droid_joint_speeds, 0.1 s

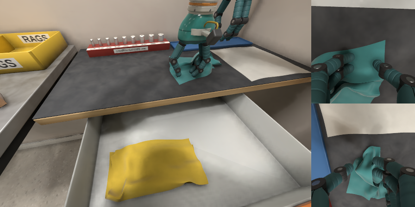R joints 81 62 -72 75 92 -86 -150, 545 -324 937, 0 -1 -100, -100 1 0, 34, tips 0 -26 146, 12 25 146, -12 24 147. L joints 94 -11 -74 29 -97 82 147, 464 -179 857, -1 0 -100, 2 100 0, 33, tips 0 26 146, 12 -23 146, -12 -24 146. Torso joints 485. Base. Head -12 48. Camera 185 -16 1040, 65 -14 -74, -21 -98 0

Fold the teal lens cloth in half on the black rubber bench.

[0.00, 0.00, 0.00, 0.01, 0.00, 0.00, 0.00, 0.73, 0.000, 0.000, 0.000, 0.000, 0.000, 0.000, 0.000, 0.000, 0.000, 0.00, 0.01, 0.00, 0.02, 0.00, 0.00, 0.01, 0.81, 0.000, -0.017, -0.006, 0.000, 0.014, 0.000, 0.000, 0.009, 0.001, 0.000, 0.000, 0.000, 0.00, 0.00, 0.00]
